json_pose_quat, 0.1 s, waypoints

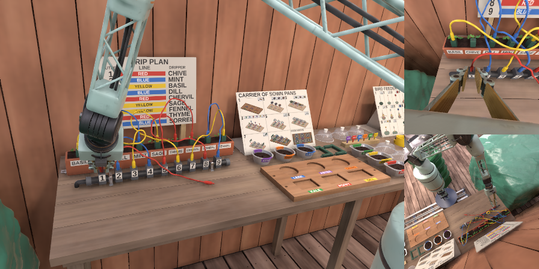R 574 -788 89, 1 -68 -73, -99 8 -9, 24. Base. Camera 593 164 602, -35 -85 -38, -93 36 6
{"arm": {"position": [0.574, -0.788, 0.089], "rotation": [0.237, 0.619, -0.695, 0.277], "gripper": 0.024}, "base": [0.000, 0.000, 0.000]}

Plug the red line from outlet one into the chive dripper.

{"arm": {"position": [0.562, -0.771, 0.121], "rotation": [0.235, 0.621, -0.695, 0.276], "gripper": 0.025}}
